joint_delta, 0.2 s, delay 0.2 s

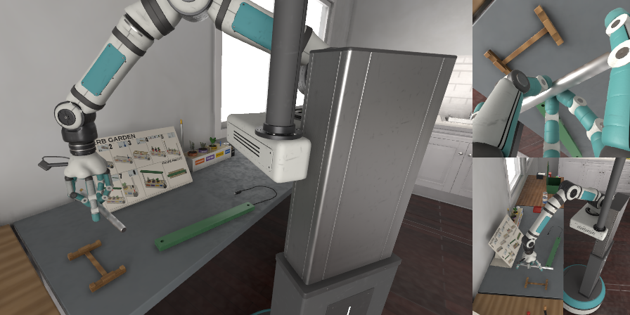R joints -71 57 81 0 42 131, 264 589 177, 1 0 -100, 50 -87 0, 12, tips 0 -12 146, 89 -29 145, 7 13 145, -8 13 145, -90 -29 145. Torso joints 877. Base. Camera -441 427 547, 87 -35 -35, -36 -93 4

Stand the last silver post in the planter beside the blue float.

R502500499506500494498t500529478i500500500m495477486r507475483l501500500 B576451500
